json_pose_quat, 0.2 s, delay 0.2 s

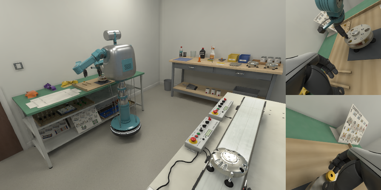R 495 8 103, 0 0 -100, 60 -80 0, 32, tips 15 23 125, 24 70 125, 6 70 125. L 431 276 165, 0 0 -100, -71 70 0, 34, tips 15 -22 124, 24 -71 125, 7 -71 125. Base. Camera -1534 1246 739, 62 -67 -41, -75 -66 -4
{"right": {"position": [0.495, 0.008, 0.103], "rotation": [0.002, 0.948, 0.319, 0.002], "gripper": 0.032, "thumb": [0.015, 0.023, 0.125], "index": [0.024, 0.070, 0.125], "middle": [0.006, 0.070, 0.125]}, "left": {"position": [0.431, 0.276, 0.165], "rotation": [0.001, 0.384, -0.923, 0.000], "gripper": 0.034, "thumb": [0.015, -0.022, 0.124], "index": [0.024, -0.071, 0.125], "middle": [0.007, -0.071, 0.125]}, "base": [0.000, 0.000, 0.000]}

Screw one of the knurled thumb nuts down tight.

{"right": {"position": [0.494, 0.007, 0.103], "rotation": [-0.001, 0.718, 0.696, 0.001]}, "left": {"position": [0.431, 0.275, 0.166], "index": [0.024, -0.072, 0.126]}}
